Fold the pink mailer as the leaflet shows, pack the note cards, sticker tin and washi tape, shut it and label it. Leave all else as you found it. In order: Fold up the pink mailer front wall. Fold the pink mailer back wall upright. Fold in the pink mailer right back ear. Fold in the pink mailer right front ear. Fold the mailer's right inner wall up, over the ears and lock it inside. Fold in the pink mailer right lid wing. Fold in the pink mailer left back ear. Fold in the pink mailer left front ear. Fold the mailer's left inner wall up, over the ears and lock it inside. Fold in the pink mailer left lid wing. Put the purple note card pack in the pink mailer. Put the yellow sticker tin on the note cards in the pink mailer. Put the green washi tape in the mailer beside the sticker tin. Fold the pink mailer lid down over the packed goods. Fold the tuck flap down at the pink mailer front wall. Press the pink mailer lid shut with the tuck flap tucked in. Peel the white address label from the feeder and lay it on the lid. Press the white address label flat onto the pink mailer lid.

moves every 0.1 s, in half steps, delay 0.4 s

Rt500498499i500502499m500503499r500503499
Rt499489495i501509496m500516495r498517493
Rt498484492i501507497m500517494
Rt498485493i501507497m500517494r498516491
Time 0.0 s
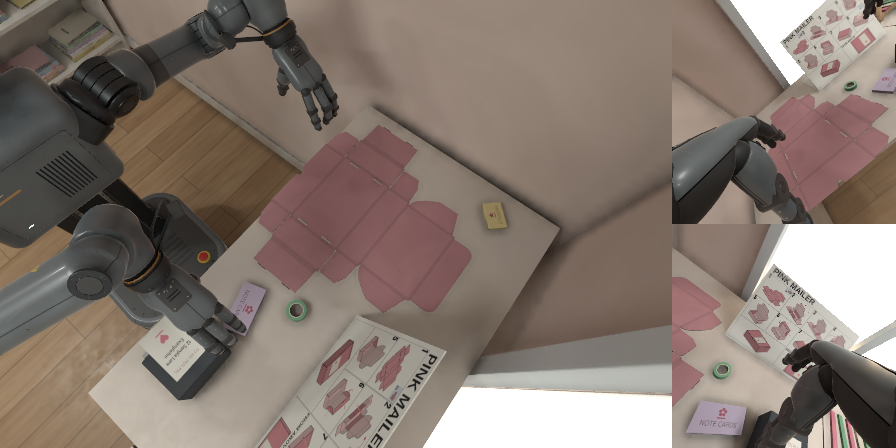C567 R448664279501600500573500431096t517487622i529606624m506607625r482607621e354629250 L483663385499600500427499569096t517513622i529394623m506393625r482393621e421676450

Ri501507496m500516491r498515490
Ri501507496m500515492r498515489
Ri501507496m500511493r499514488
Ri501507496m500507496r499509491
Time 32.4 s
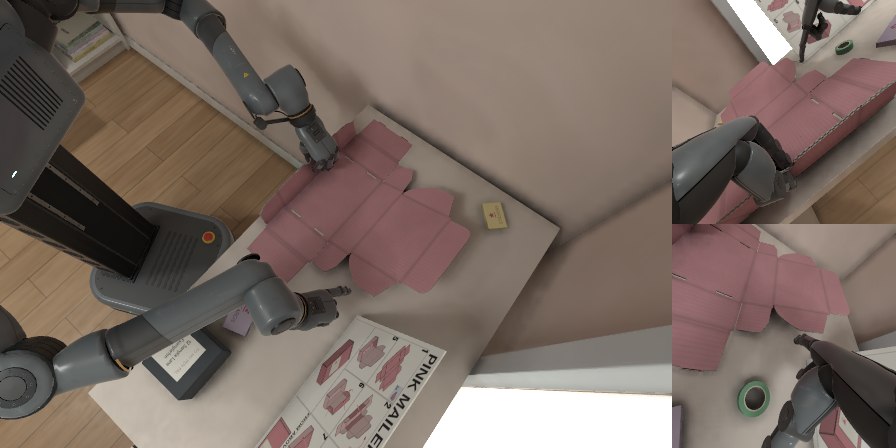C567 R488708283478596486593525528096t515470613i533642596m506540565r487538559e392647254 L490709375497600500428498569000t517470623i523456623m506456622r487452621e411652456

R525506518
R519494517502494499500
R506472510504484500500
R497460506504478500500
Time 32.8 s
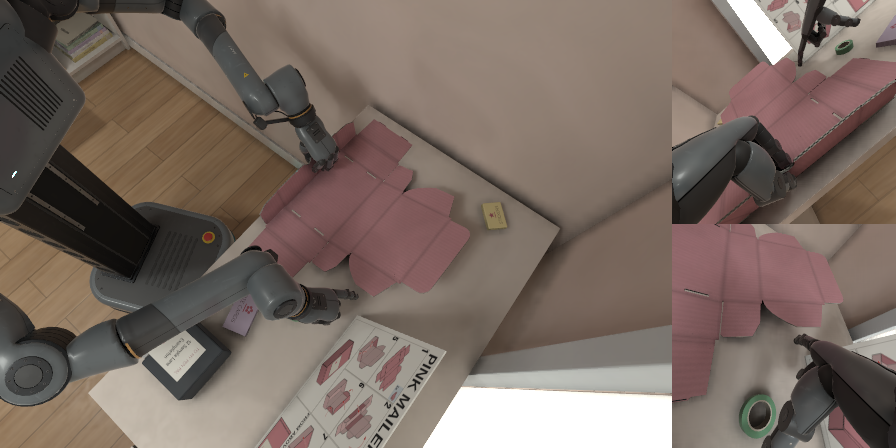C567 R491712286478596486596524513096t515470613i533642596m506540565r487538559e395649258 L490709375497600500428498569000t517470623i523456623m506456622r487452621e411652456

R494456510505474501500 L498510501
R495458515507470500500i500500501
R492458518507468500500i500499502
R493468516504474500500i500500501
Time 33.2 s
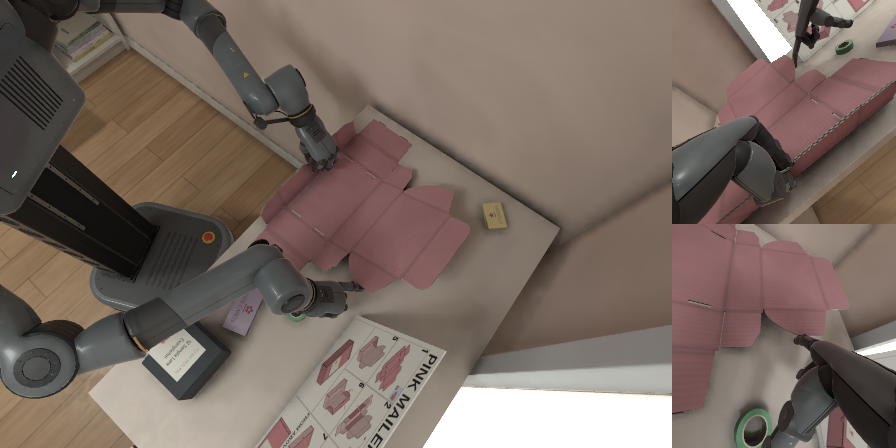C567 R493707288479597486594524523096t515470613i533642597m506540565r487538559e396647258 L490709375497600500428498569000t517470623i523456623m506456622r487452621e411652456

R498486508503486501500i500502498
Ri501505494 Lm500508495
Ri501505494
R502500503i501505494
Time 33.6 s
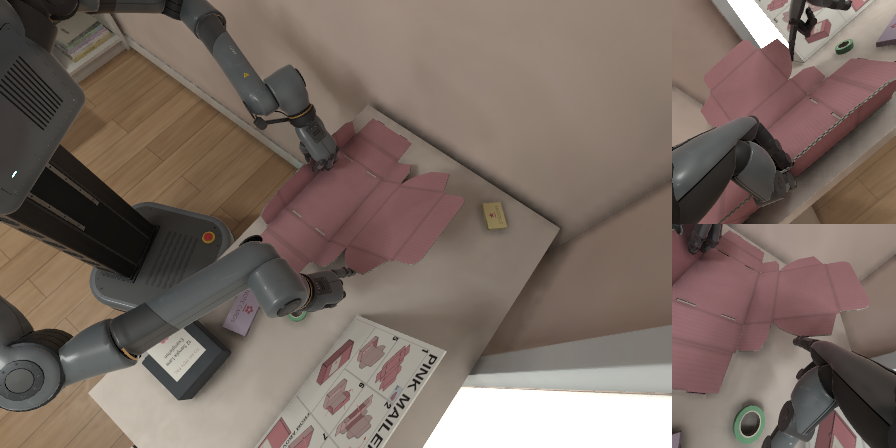C567 R491698291482597486587522543096t515470613i533640600m506540565r487538559e395644255 L490709375497600500428498569000t517470623i523456623m506456622r487452621e411652456

R501500506500498500500i501504494
R499496519505488497500i501504493
R497492534509476495500
R496496540510472494500i500500499e500498500
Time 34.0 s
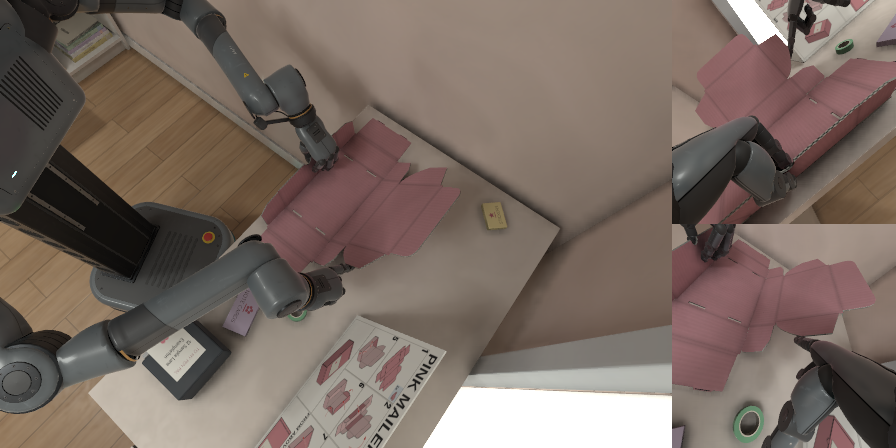C567 R491698291482597487586522545096t515470613i534644595m506540565r487538559e396644255 L490709375497600500428498569000t517470623i523456623m506456622r487452621e411652456

R498502540513476495500i499496505
R501512537511482496500i499493510
R501518537510488497500i499495507
R497518534506492499500i499495506
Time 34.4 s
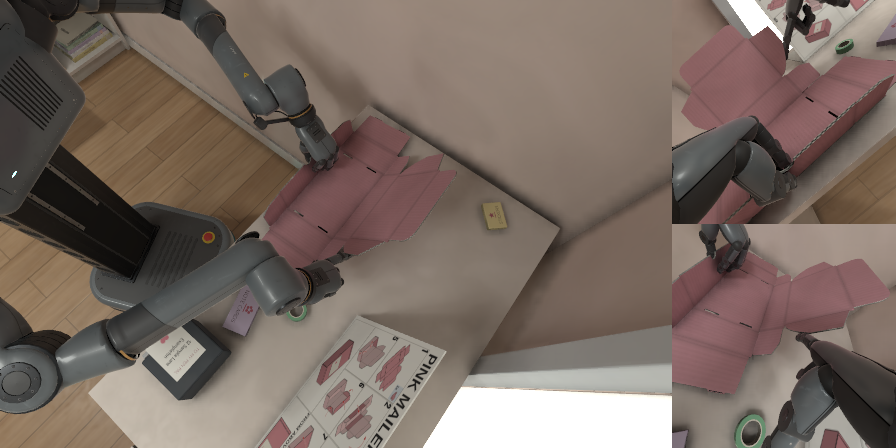C567 R490697297487599490580517558096t515470613i534646591m506540565r487538559e395644255 L490709375497600501428498569000t517470623i523456623m506457622r487452621e411651456

R491514533504496500500i500499500
R486512531504500500500i500503497
R481510530i501504495
R477506528502504499500i500503497
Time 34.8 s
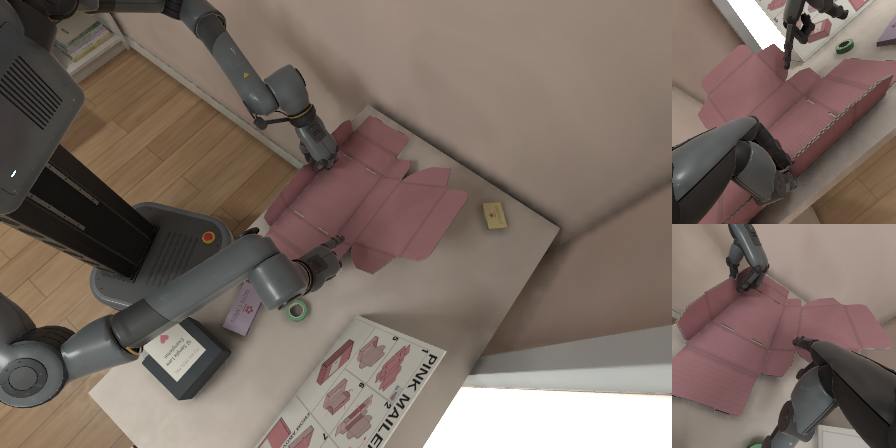C567 R490700305490599496574510567096t515470613i533639601m506540565r487538559e396646257 L490709375497600500428498569000t517470623i523456623m506457622r487452621e411651456

R475502524502506499500i500501498
R484502512501504502500
R495502503
hold
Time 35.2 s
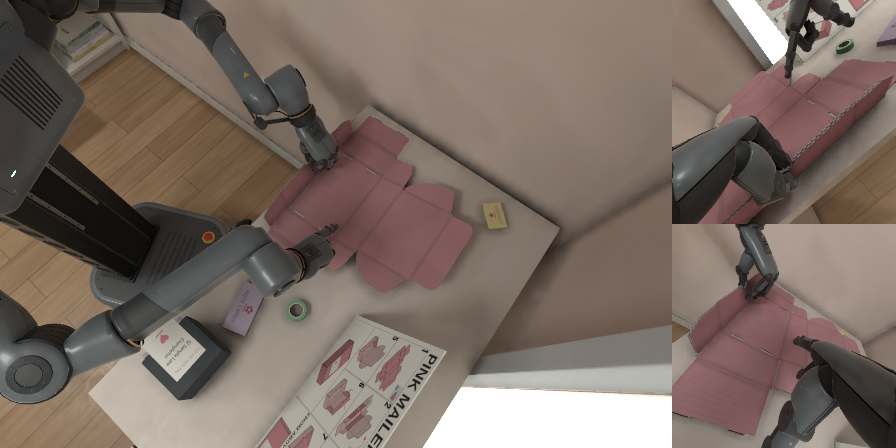C567 R486702313490600498574508566096t515470613i533642597m506540565r487538559e394649257 L490709375497600500428498569000t517470623i523456623m506457622r487452621e411651456

hold
hold
hold
R503502501
hold
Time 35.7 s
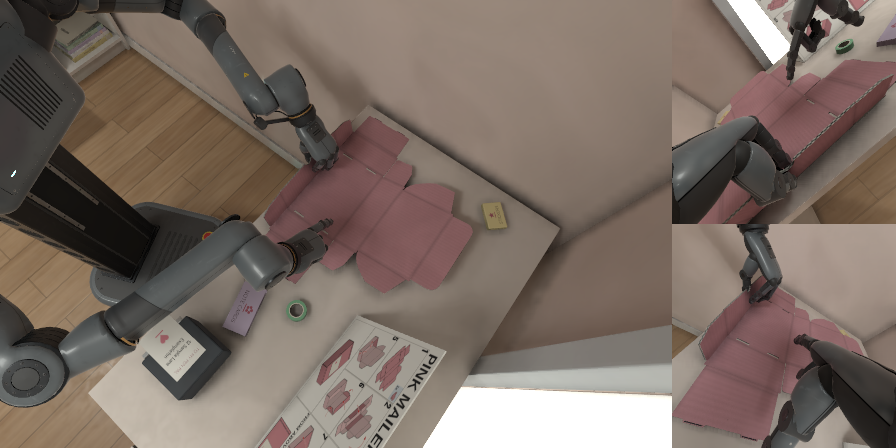C567 R483702314490599499576509565096t515470613i533642596m506540565r487538559e392650257 L490709375497600501428498569000t517470623i523456623m506457622r487452621e411651456

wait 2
Rt501505503
Rt502515508
Rt502521509
Rt502523508
Rt504535506 Lt502473490
Rt505540502
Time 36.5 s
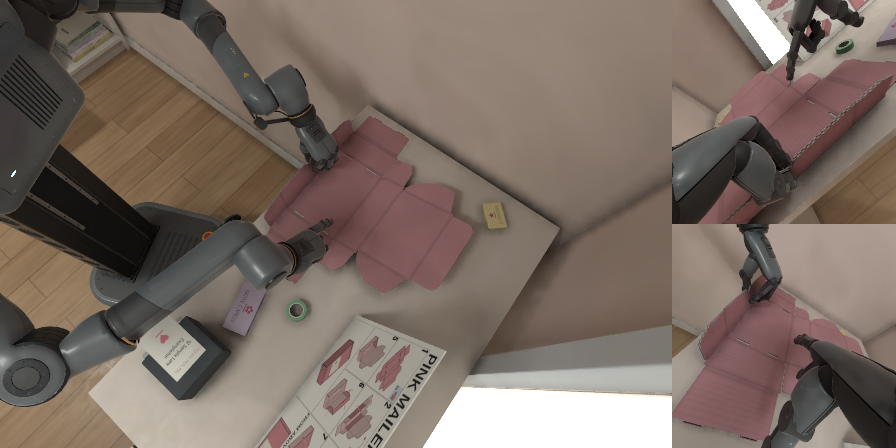C567 R484702314490599499576509565096t515472615i533642596m506540565r487538559e392650257 L490709375497600501428498569000t517470623i523456623m506457622r487452621e411651456

Rt506543496
Rt506541489
Rt506538482
Rt505534477
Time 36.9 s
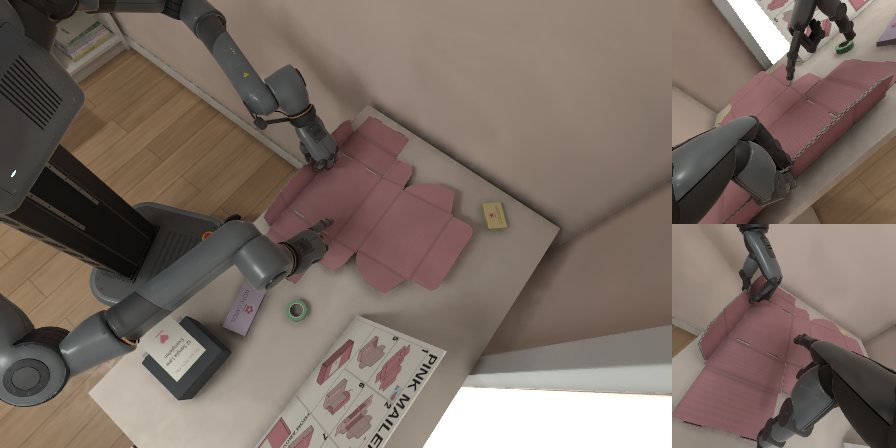C567 R484702314490599499576509565068t519507626i533642596m506540565r487538559e392650257 L490709375497600501428498569000t517470623i523456623m506457622r487452621e411651456

Rt505528474
Rt503518479
R501502495499502498500
R500506465498514497500
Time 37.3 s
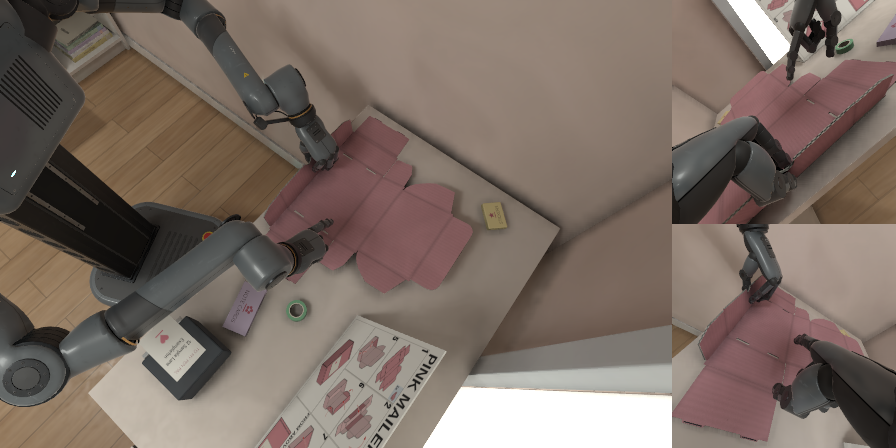C567 R484702314490599499576509565016t527559613i533642596m506540565r487538559e392650257 L490709375497600501428498569000t517470623i523456623m506457622r487452621e411651456

R497512432497524495500
R502518420496530493500
R508524423497532495500
R516532437498530497500
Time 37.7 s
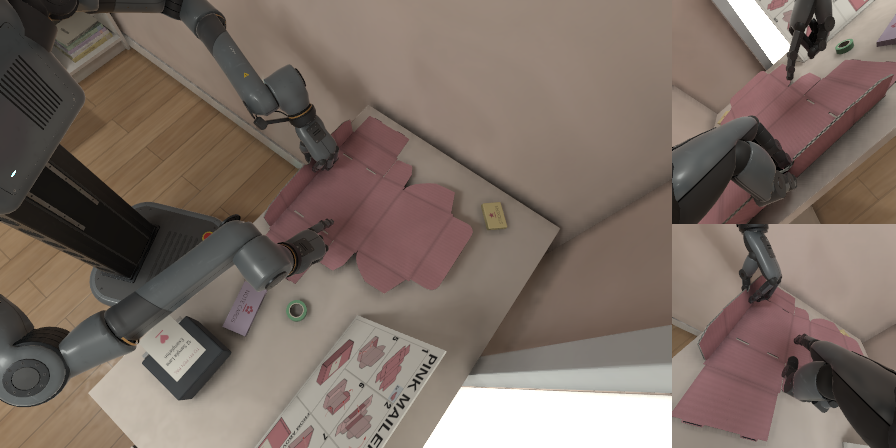C567 R484702313491600498577508563000t530582589i533642596m506540565r487538559e390650255 L490709375497600500428498569000t517470623i523456623m506457622r487452621e411651456

R526540450498526497500
R533540465500522496500
R534538475501520497500
R533530492501512497500
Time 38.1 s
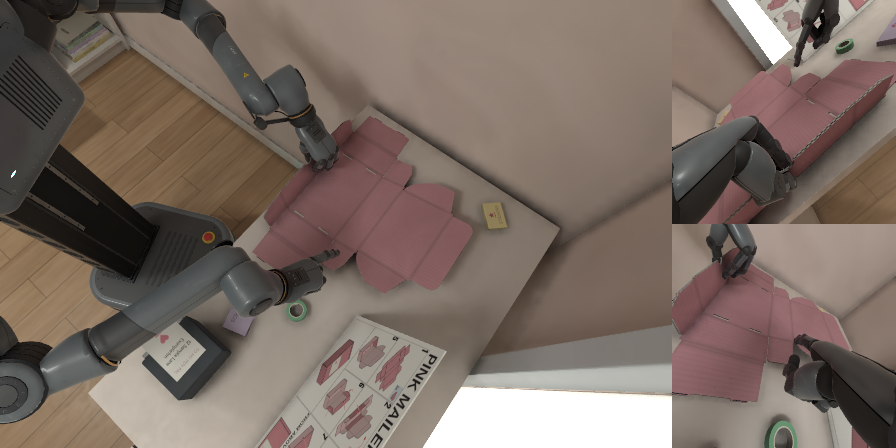C567 R485707296494600498590506544000t531582588i533642596m506540565r487538559e383653251 L490709375497600501428498569000t517470623i523456623m506457622r487452621e411651456

R533522509
R533518513500498496500
R534516515502496492500
R529512513505488485500
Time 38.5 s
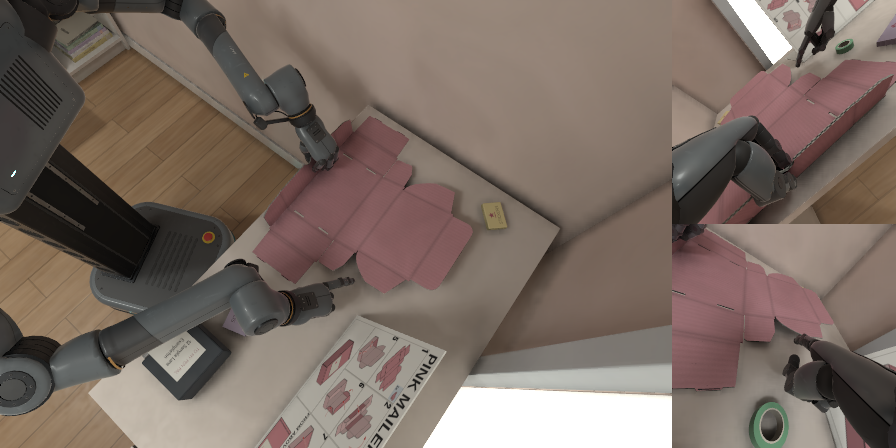C567 R491715289496600499596504529000t531582588i533642596m506540565r487538559e386656256 L490709375497600501428498569000t517470623i523456623m506457622r487452621e411651456

R529504513508480479500
R528502509511478475500i500501499
R528502512511478475500i500500501
R525502515512478477500
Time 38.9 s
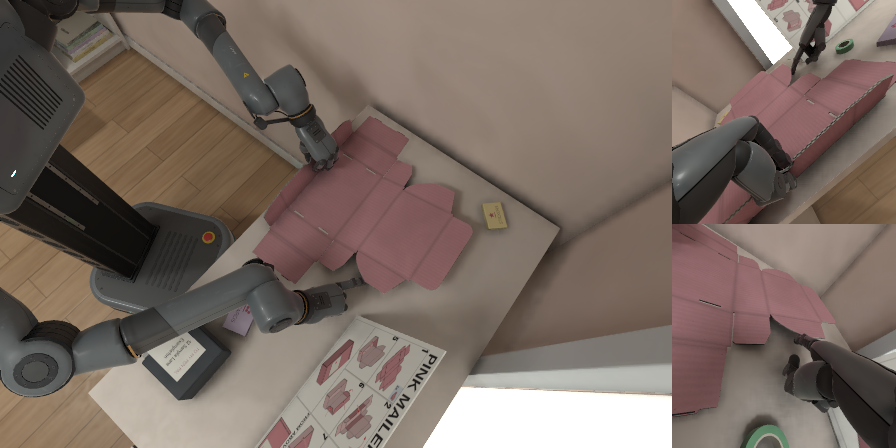C567 R498719292501600501595499531000t531582588i533642597m506540565r487538559e390656261 L490709375497600501428498569000t517470623i523456623m506457622r487452621e411651456

R526498520515476477500
R527496522515476477500i500500499
R523494524513476479500i500503496
R514490529511474484500i501504494
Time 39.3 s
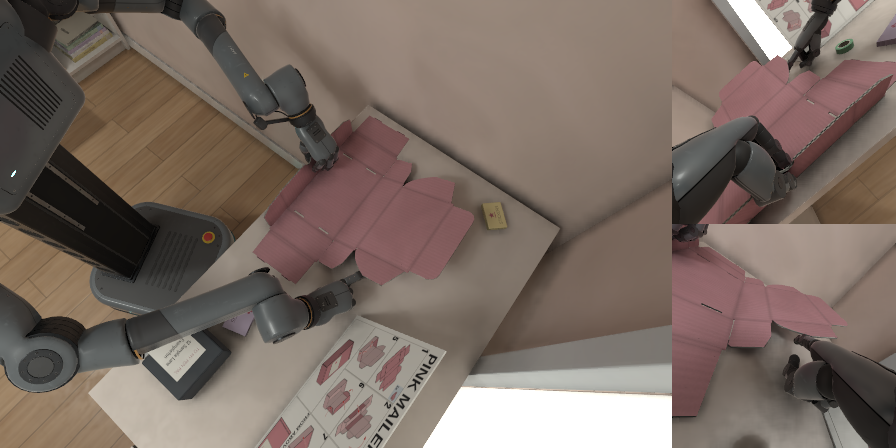C567 R505719294518598510587480545000t531582588i533642597m506540565r487538559e392655262 L490709375497600501428498569000t517470623i523456623m506457622r487452621e411651456

R506484534509474488500i501504493
R500480535507474491500
R496480533506476494500i500500499
R498486520502484496500i500497505 Lt502474490i499516491
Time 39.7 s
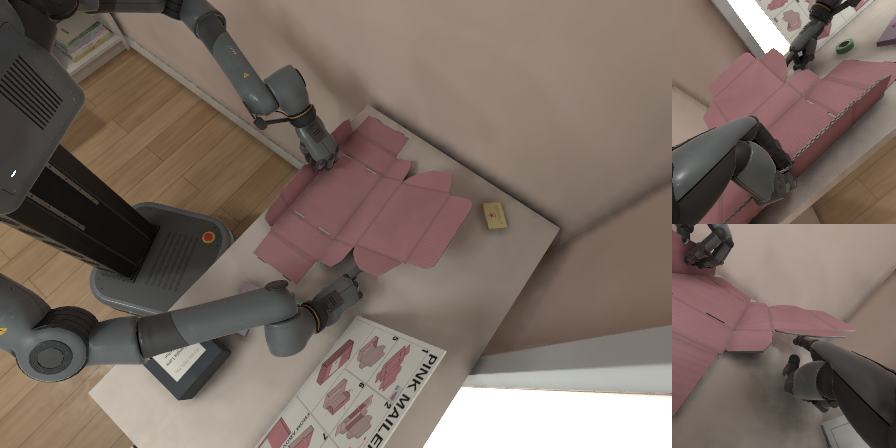C567 R510718300530592524572461557000t531582588i533643596m506540565r487538559e397655268 L490709375497600501428498569000t517470623i523456623m506457622r487452621e411651456

Ri499496507
R500502500i499496507
Ri499495506 L498510501
hold
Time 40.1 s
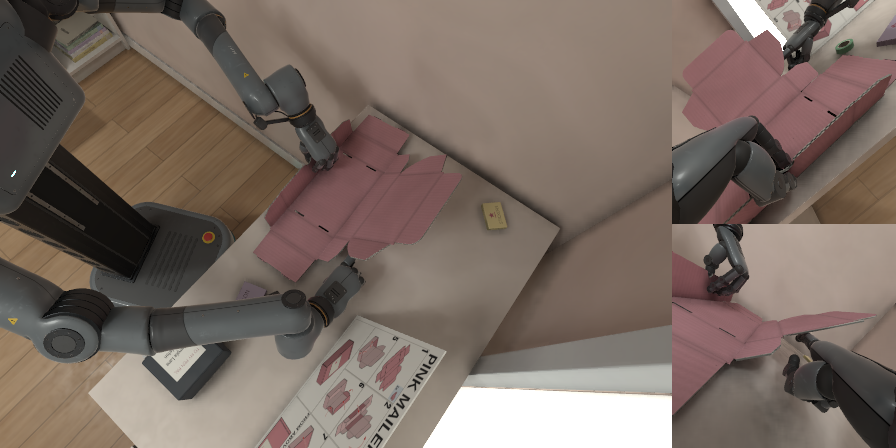C567 R510714307531588535558453566000t531582588i534645592m506540565r487538559e400654273 L490709375497600501428498569000t517470623i523456623m506457622r487452621e411651456

R499500503i500500499
R488494512497496502500i501505493
R477490520494492506500i501507491e487500470
R473488525491490508500i501509488
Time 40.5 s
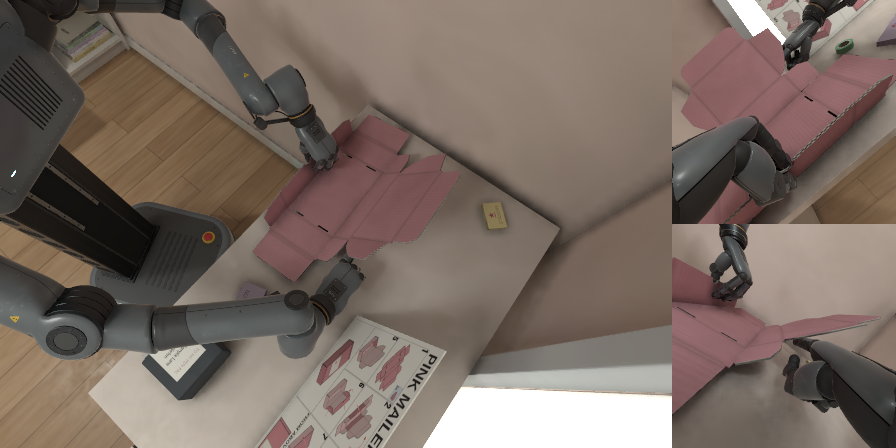C567 R510713307530588535558453567000t531582588i533639601m506540565r487538559e401653273 L490709375497600501428498569000t517471623i523456622m506457622r487452621e411651456

R471486526488490507500i501507491
R470486524486494508500i500502498
R468488521484496512500i499496507
R467488519480498514500i499495508
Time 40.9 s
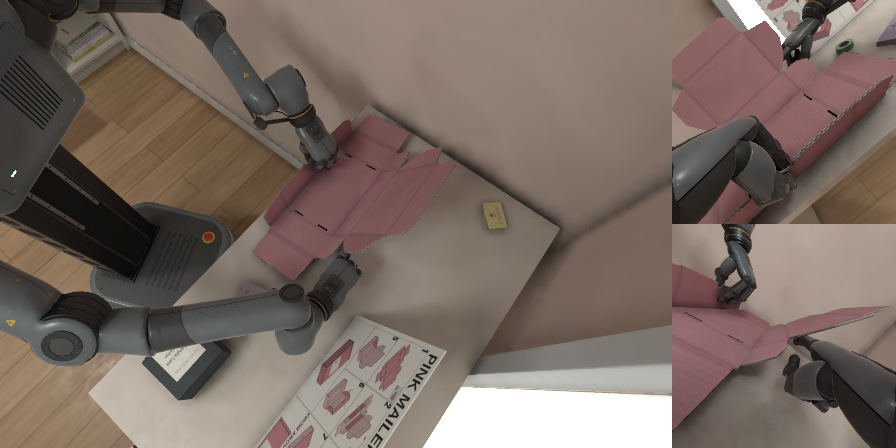C567 R506712310526590534557457570000t531582588i533644594m506540565r487538559e398653268 L490709375497600501428498569000t517471623i523456622m506457622r487452621e411652456

R467490519480502514500i499492510
R465492519480504514500i499491510
R466492518480504514500i500499501
R481494511487502510500i501505494
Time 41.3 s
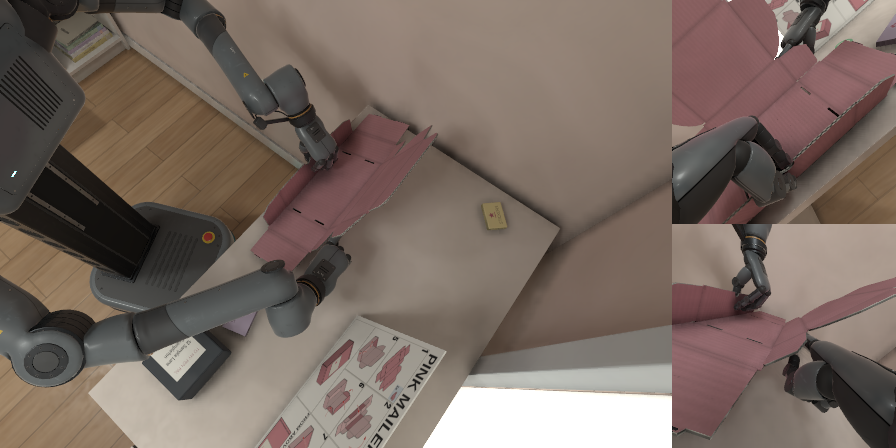C567 R499709315518595524557470577000t531582588i534646593m506540565r487538559e396650261 L490709375497600501428497569000t517471623i523457622m506458622r487452621e411651456

Ri501505494
Ri501505494
Ri501505494
hold
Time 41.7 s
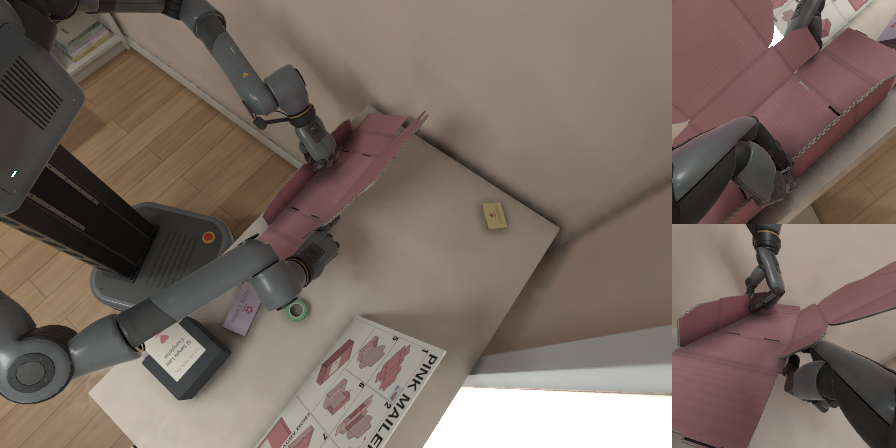C567 R492707318508599510562487578000t531582588i533637603m506540565r487538559e395646257 L490709375497600501428497569000t517471623i523457622m506458621r487452621e411651456

Ri501505494
Ri501505494
Ri501505494
Ri501504493
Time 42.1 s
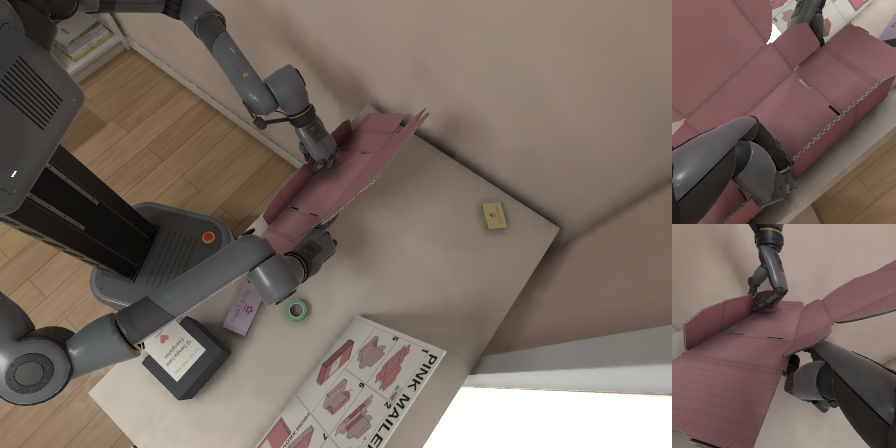C567 R491707318507599510562488578000t531582588i533641599m506540565r487538559e395646257 L490709375497600501428497569000t517471623i523457622m506458621r487452621e411651456

Ri501504493
Ri500501497
Ri499495506
Ri499491511
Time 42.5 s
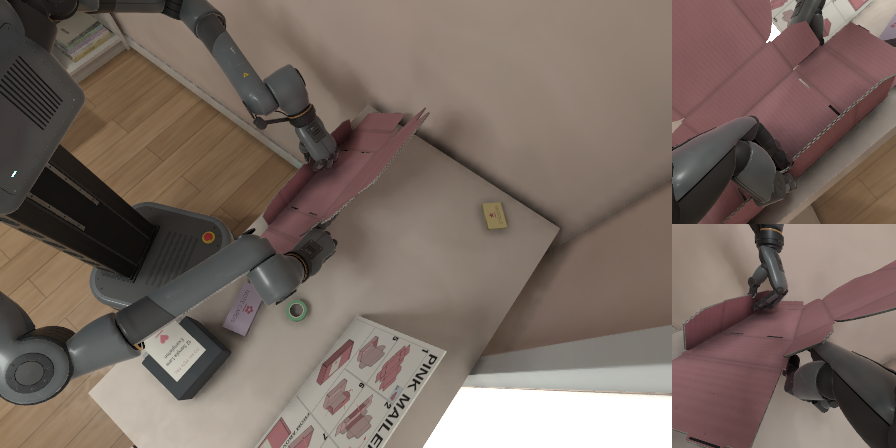C567 R491707318507599510562488578000t531582588i534646593m506540565r487538559e395646257 L490709375497600501428497569000t517471623i523457622m506458621r487452621e411651456

R510502494501502497500i499495508
R527502479504504495500i499495506
R541500467509506492500i500499502
R548498463511508491500i500501499 L500512500502502503500
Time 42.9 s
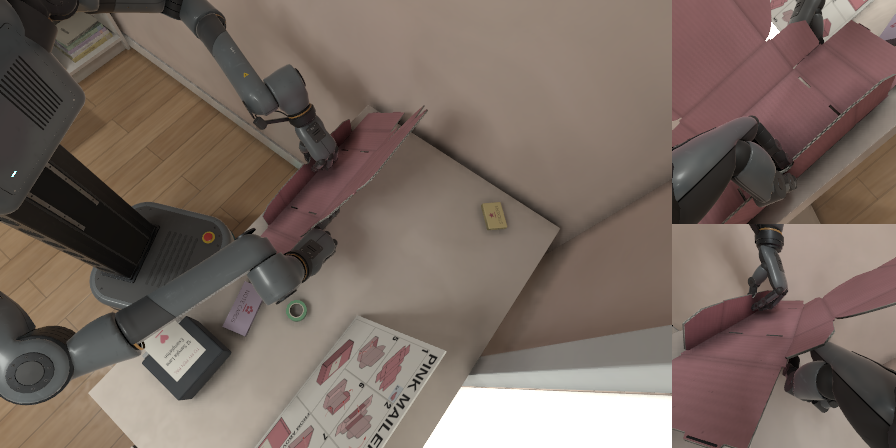C567 R491707318507599510562488578000t531582588i534645593m506540565r487538559e396646257 L490709375497600501428497569000t517471623i523457622m506458621r487452621e411651456

R540498469508506493500i500503497e508496509 L500512500
R521498488504504495500i501504494e506494503
R505498497i501505493 L500512500501500502500
Ri501505492
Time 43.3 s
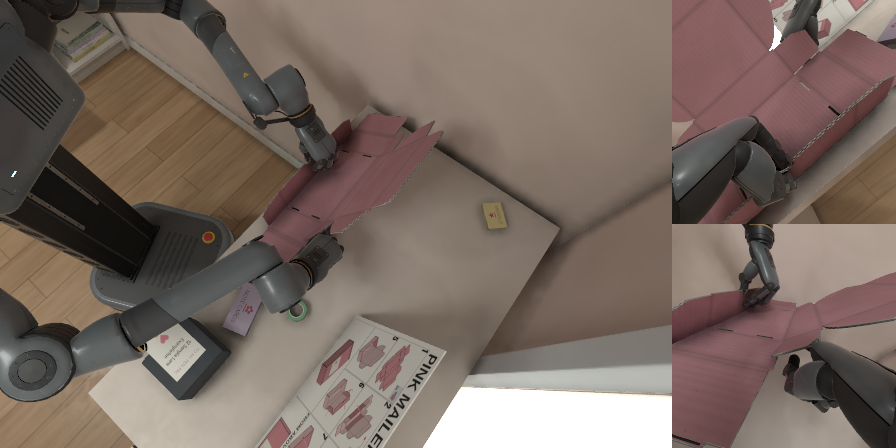C567 R498707313512598514564482575000t531582588i533640600m506540565r487538559e397647259 L490709375497600501428497569000t517471623i523457622m506458621r487452621e412651456

R502502499i500503495
Ri500500501
Ri499496507
L503502501500500500500
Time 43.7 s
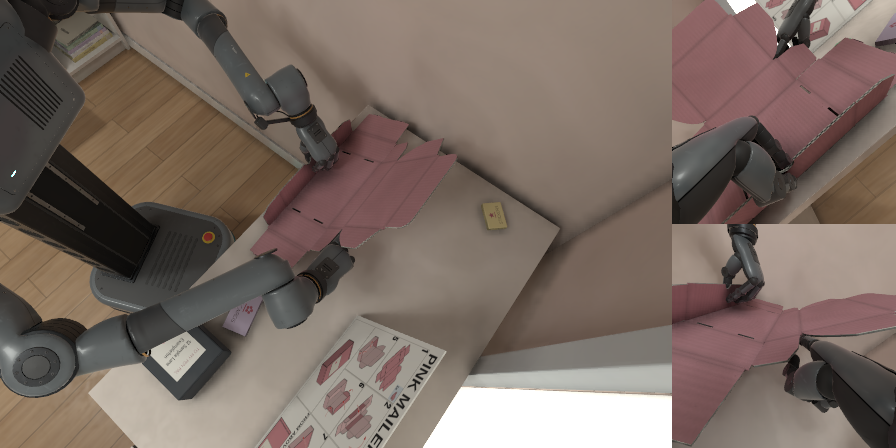C567 R502706310515598517565478573000t531582588i534645594m506540565r487538559e397646259 L490709375496600502428496569000t517471623i523457622m506458621r487452621e412651455

Ri499492510
Ri499495506 L502502499
R500500500i500502497
hold
